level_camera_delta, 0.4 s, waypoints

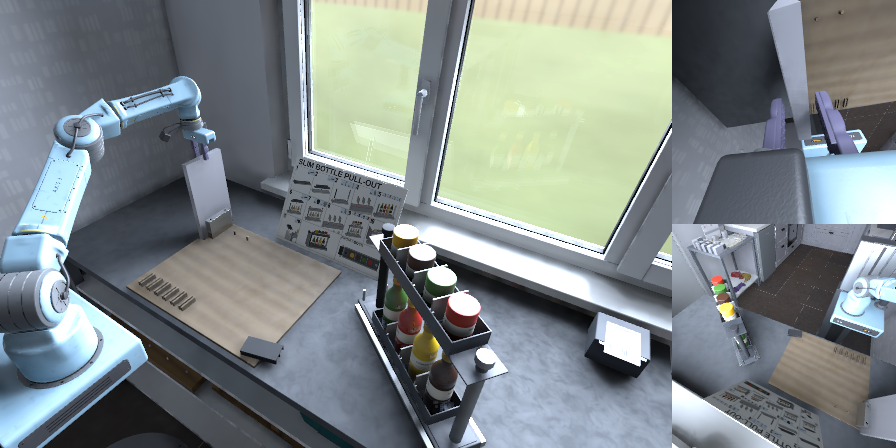R -441 575 1182, 1 100 -2, 85 -2 -53, 31. Base. Camera 886, 1 58 81, 100 -1 0

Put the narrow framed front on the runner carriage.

R504531496500500500500 B500500500
